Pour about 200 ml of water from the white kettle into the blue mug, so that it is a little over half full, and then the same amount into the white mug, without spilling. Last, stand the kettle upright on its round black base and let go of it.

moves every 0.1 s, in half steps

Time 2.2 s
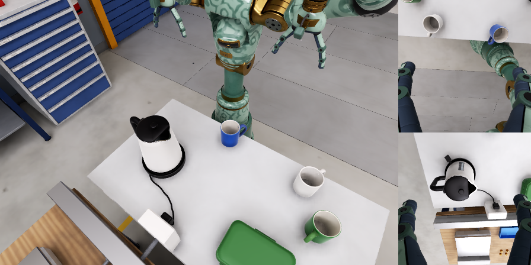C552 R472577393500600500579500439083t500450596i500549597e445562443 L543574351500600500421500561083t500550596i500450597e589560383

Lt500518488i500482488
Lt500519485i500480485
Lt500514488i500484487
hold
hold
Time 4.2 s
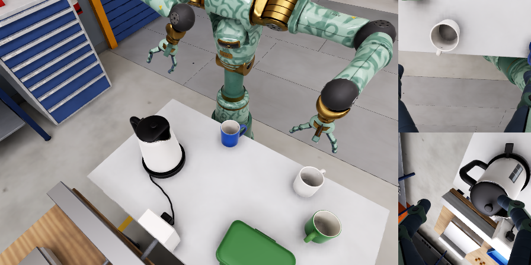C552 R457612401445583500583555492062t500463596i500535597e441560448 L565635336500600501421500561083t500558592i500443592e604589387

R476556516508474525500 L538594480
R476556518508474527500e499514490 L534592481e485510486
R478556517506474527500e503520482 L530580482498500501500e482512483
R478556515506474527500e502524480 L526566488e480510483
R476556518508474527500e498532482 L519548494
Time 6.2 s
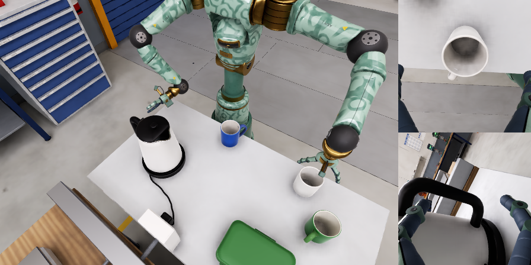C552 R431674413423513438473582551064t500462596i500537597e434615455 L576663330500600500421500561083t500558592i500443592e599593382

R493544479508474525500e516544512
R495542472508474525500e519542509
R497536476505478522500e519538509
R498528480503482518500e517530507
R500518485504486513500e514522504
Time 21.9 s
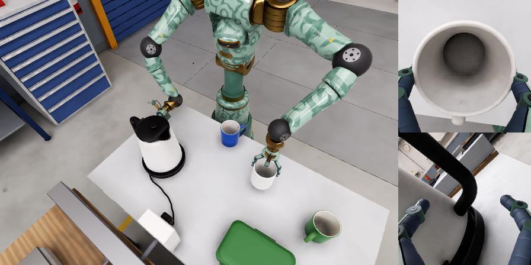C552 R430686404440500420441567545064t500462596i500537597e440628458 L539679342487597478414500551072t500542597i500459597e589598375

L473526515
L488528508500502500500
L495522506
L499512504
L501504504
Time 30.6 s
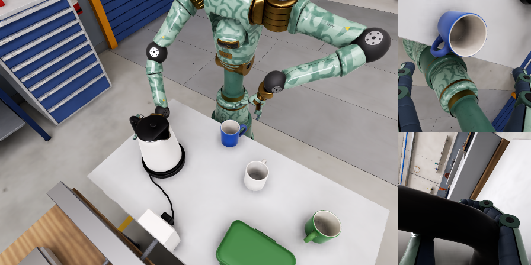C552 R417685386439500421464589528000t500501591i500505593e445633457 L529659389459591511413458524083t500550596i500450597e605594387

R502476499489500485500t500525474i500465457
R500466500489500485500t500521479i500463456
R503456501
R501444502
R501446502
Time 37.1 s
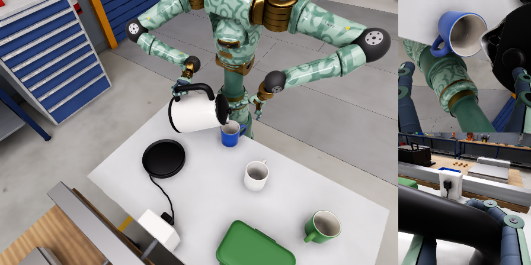C552 R468642400471505404405486528000t500504590i500508593e429613464 L529659389459591511413458524083t500550596i500450597e605594387

R507486502503500501500
hold
hold
hold
hold
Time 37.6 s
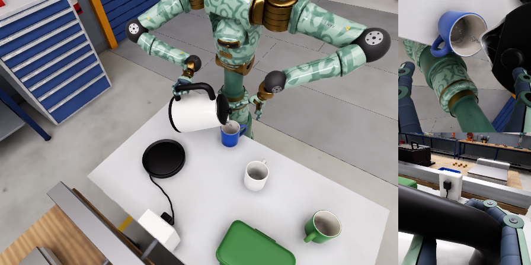C552 R469641399471505404405484528000t500504590i500507593e429613463 L529659389459591511413458524083t500550596i500450597e605594387

R503492503504500499500
R505488503
R506488500502500499500
R506488500503500501500
R505488503503500501500e504488486
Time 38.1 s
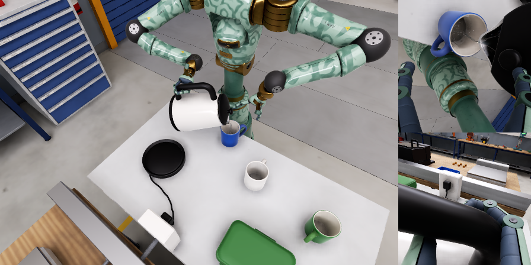C552 R470639399470505405406480528000t500504590i500507593e429612462 L529659389459591511413458524083t500550596i500450597e605594387

R505488503503500501500e502484485
Re502492493
hold
hold
hold
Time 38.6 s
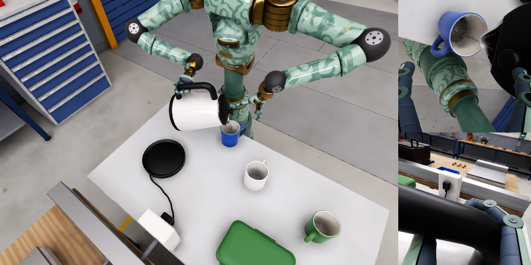C552 R471639399470505405407478528000t500504590i500507593e430611460 L529659390459591511413458524083t500550596i500450597e605594387

R503490503502500499500e503488489
R507488502503500503500e504480478
Re503484484
hold
R499494504i500462455
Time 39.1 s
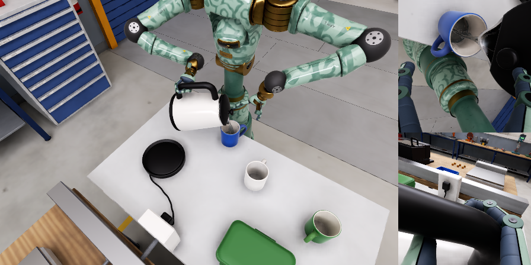C552 R471638399470505405407475528000t500504590i500507593e430609457 L529659389459591511413458524083t500550596i500450597e605594387

hold
hold
R503492503502500499500e502492493
R503490503503500501500e504484486
R503488501503500501500e504482486
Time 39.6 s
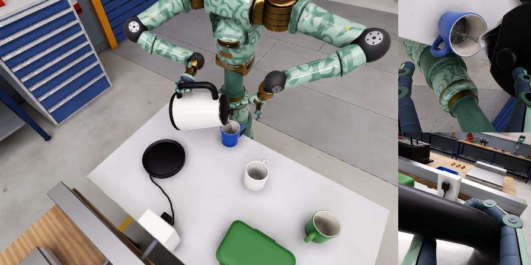C552 R472637398470504405408473528000t500504590i500507593e431607455 L529659389459591511413458524083t500550596i500450597e605594387

R503488501503500501500e505484488
R501490504503500501500t500520479e502488493
Re499492498
hold
hold
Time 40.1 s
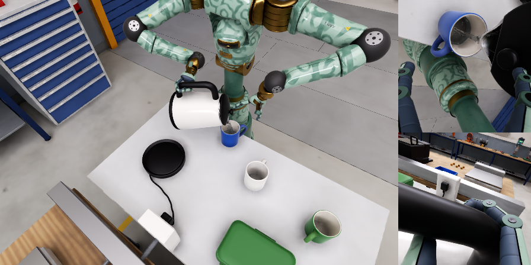C552 R472637398470504405409470527000t500504590i500507594e431605453 L529659389459591511413458524083t500550596i500450597e605595387

hold
R501494504
R503492503502500499500e502488493
Re503486491
hold
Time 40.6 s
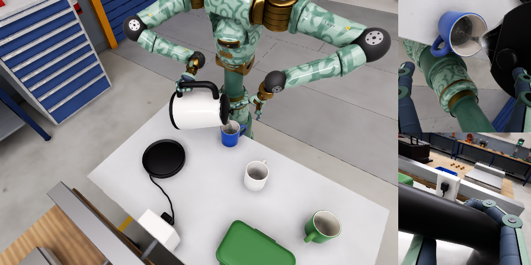C552 R473636398470504405409469527000t500504590i500507594e432604452 L529659389459591511413458524083t500550596i500450597e605594387

hold
R499494504
hold
hold
hold
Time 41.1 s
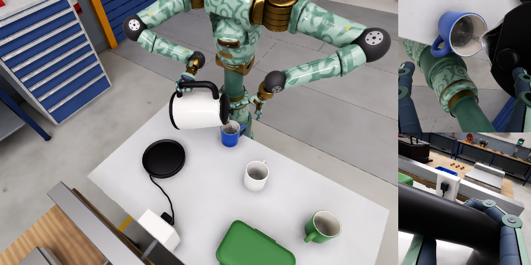C552 R472636398470504405409469527000t500504590i500507594e432604452 L529659389459591511413458524083t500550596i500450597e605594387

hold
hold
hold
R495500506500500492500
R491508505499500484500
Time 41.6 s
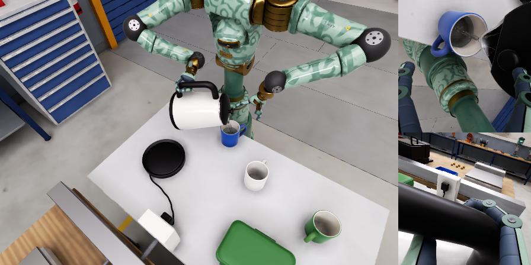C552 R472637399470505405408472528000t500504590i500507594e431604452 L529659389459591511413458524083t500550596i500450597e605594387

R485514507498500480500
R484516509496500480500
R482516510496500480500
R483516507496500480500
R483518507497500482500
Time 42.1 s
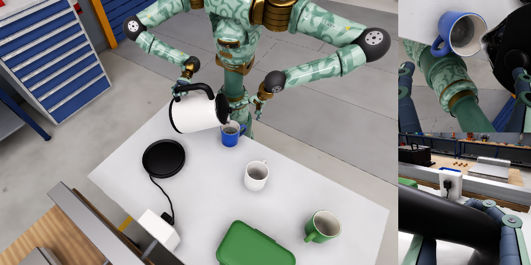C552 R467643400471505404405488528000t500504590i500507594e429607458 L529659389459591511413458524083t500550596i500450597e605594387

R484518509497500482500
R490510507498500486500
R495500506
R499496504502500493500
hold
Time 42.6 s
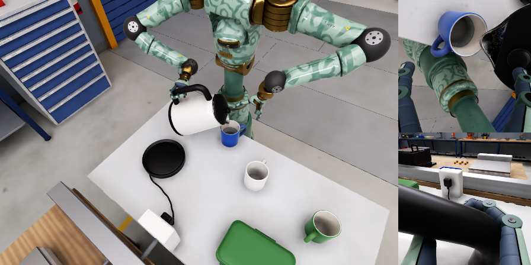C552 R465646400471506404404495528000t500504590i500507594e429609460 L529659389459591511413458524083t500550596i500450597e605594387

hold
hold
hold
hold
hold
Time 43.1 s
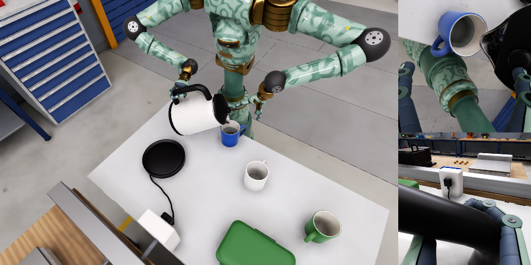C552 R465646400471506404404494528000t500504590i500507594e429609460 L529659389459591511413458524083t500550596i500450597e605594387

hold
hold
hold
hold
hold
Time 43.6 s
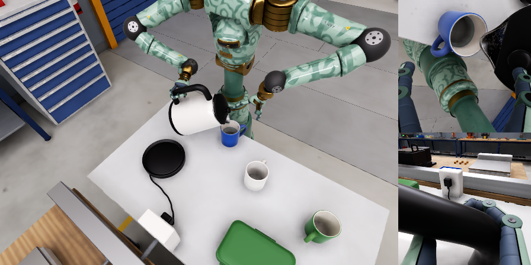C552 R465646400471506404404494528000t500504590i500507594e429609460 L529659389459591511413458524083t500550596i500450597e605594387

hold
hold
hold
hold
hold
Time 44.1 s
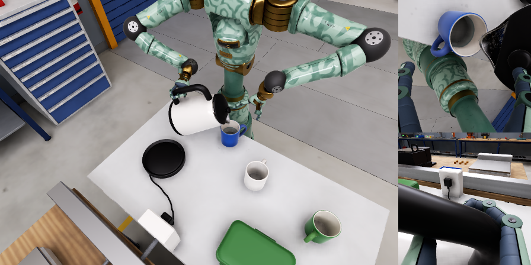C552 R465646400471506404404494528000t500504590i500507594e429609460 L529659389459591511413458524083t500550596i500450597e605594387

hold
hold
hold
hold
hold
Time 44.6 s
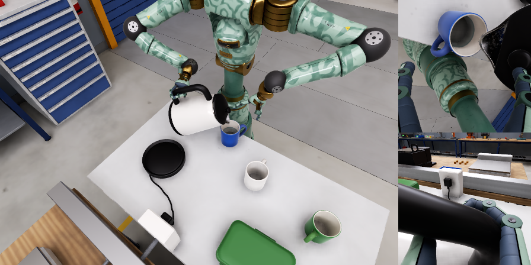C552 R465646400471506404404494528000t500504590i500507594e429609460 L529659389459591511413458524083t500550596i500450597e605594387

hold
hold
hold
R503492501501500497500
R506488500502500499500
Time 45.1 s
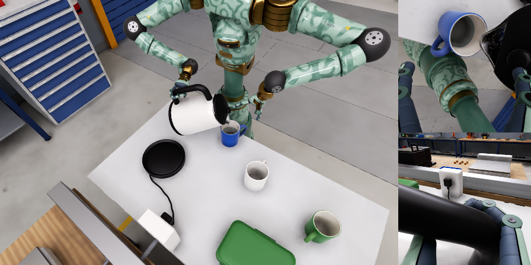C552 R466645400471506404404493528000t500504590i500507594e429609460 L529659390459591511413458524083t500550596i500450597e605594387

R509484501503500501500
R509480501501500504500
R511480501502500506500
R513480500504500507500
R513478500504500507500
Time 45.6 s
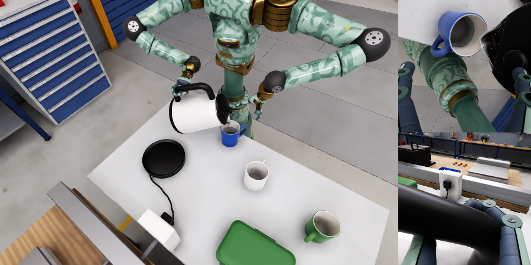C552 R468641399471505405405484528000t500504590i500507594e430607457 L529659389459591511413458524083t500550596i500450597e605594387

R515478500504500507500
R515480500504500507500
R513480500505500509500
R511480501505498509500
R509482501504500507500
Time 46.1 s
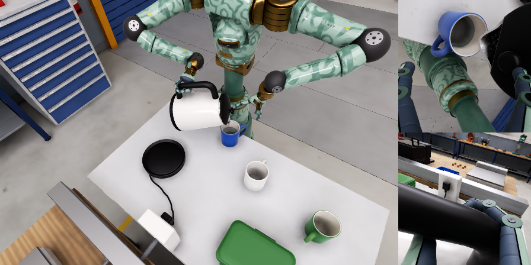C552 R472637399471505405408473527000t500504590i500507594e431605454 L529659389459591511413458524083t500550596i500450597e605594387

R505486503504500505500
R503488503503500503500
R501490504503500501500
hold
hold
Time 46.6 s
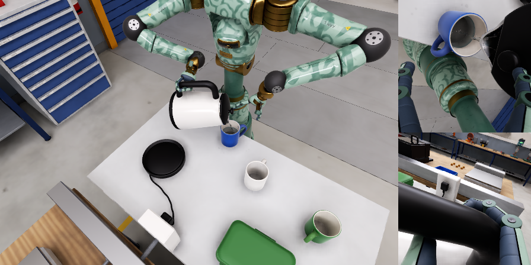C552 R472636398470505405409469527000t500504590i500507594e431604452 L529659389459591511413458524083t500550596i500450597e605594387

hold
hold
R495504506499500490500
R492512507497500484500
R487514506497500482500
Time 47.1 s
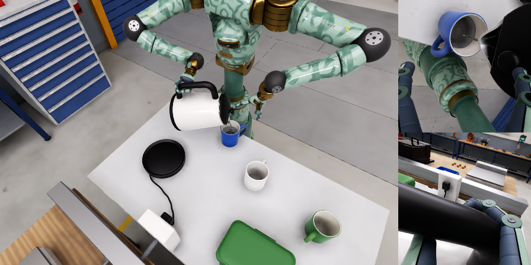C552 R471638399471505404407475527000t500504590i500507594e431605454 L529659389459591511413458524083t500550596i500450597e605594387

R483514507496500480500
R484514509496500480500
R484514509498500482500
R484516509498500482500e497500511
R485516507497500482500e499504511
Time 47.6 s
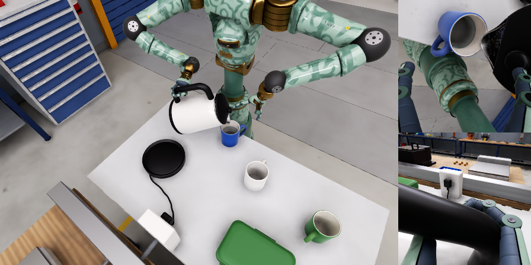C552 R467644400471505404405490528000t500504590i500507594e429607458 L529659390459591511413458524083t500550596i500450597e605594387

R491506505498500488500
hold
hold
hold
hold
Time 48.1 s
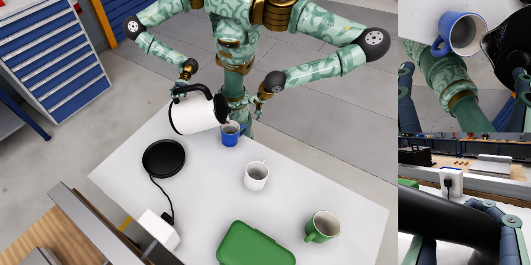C552 R466645400471505404404492528000t500504590i500507594e429608460 L529659389459591511413458524083t500550596i500450597e605594387

hold
R503494501
R503494501500500494500
hold
hold
